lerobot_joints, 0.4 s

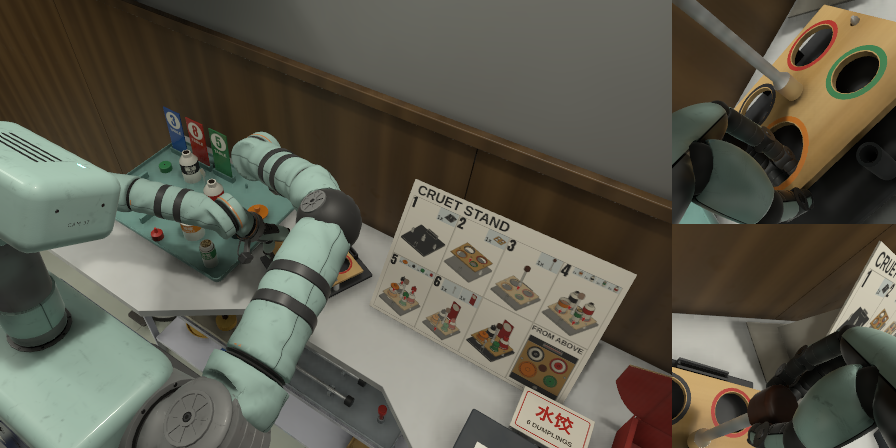R joints 110 19 -99 71 118 -114 165, 558 -11 976, 0 0 -100, 58 -82 0, 23, tips 13 20 105, 19 56 106, 3 55 106. L joints 62 41 -66 103 57 -74 75, 513 57 843, 0 0 -100, -91 42 0, 9, tips 12 -28 104, 17 -49 105, 3 -50 105. Torso joints 246. Base. Camera -34 -464 1765, 56 38 -74, 56 -83 0
{"right_j1.pos": 110.2, "right_j2.pos": 19.1, "right_j3.pos": -98.8, "right_j4.pos": 71.0, "right_j5.pos": 118.5, "right_j6.pos": -113.5, "right_j7.pos": 165.3, "right_grip.pos": 29, "right_thumb_x.pos": 12.5, "right_thumb_y.pos": 20.1, "right_thumb_z.pos": 104.6, "right_index_x.pos": 18.6, "right_index_y.pos": 56.1, "right_index_z.pos": 105.7, "right_middle_x.pos": 3.0, "right_middle_y.pos": 55.4, "right_middle_z.pos": 105.6, "left_j1.pos": 61.8, "left_j2.pos": 41.3, "left_j3.pos": -66.3, "left_j4.pos": 103.0, "left_j5.pos": 56.9, "left_j6.pos": -74.0, "left_j7.pos": 74.8, "left_grip.pos": 11, "left_thumb_x.pos": 12.5, "left_thumb_y.pos": -28.1, "left_thumb_z.pos": 104.0, "left_index_x.pos": 17.4, "left_index_y.pos": -49.0, "left_index_z.pos": 105.2, "left_middle_x.pos": 2.6, "left_middle_y.pos": -49.8, "left_middle_z.pos": 104.6, "t1.pos": 245.7, "forward.pos": 0.0, "left.pos": 0.0, "turn_left.pos": 0.0}

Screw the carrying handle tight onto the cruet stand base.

{"right_j1.pos": 110.2, "right_j2.pos": 18.9, "right_j3.pos": -98.8, "right_j4.pos": 70.9, "right_j5.pos": 118.6, "right_j6.pos": -113.5, "right_j7.pos": 165.3, "right_grip.pos": 35, "right_thumb_x.pos": 12.4, "right_thumb_y.pos": 16.9, "right_thumb_z.pos": 104.8, "right_index_x.pos": 18.9, "right_index_y.pos": 59.1, "right_index_z.pos": 105.9, "right_middle_x.pos": 3.2, "right_middle_y.pos": 58.2, "right_middle_z.pos": 105.9, "left_j1.pos": 61.8, "left_j2.pos": 41.4, "left_j3.pos": -66.3, "left_j4.pos": 103.1, "left_j5.pos": 56.8, "left_j6.pos": -74.0, "left_j7.pos": 74.8, "left_grip.pos": 0, "left_thumb_x.pos": 13.8, "left_thumb_y.pos": -43.4, "left_thumb_z.pos": 98.8, "left_index_x.pos": 17.3, "left_index_y.pos": -36.8, "left_index_z.pos": 100.2, "left_middle_x.pos": 3.5, "left_middle_y.pos": -44.7, "left_middle_z.pos": 102.7, "t1.pos": 245.8, "forward.pos": 0.0, "left.pos": -0.1, "turn_left.pos": 0.0}
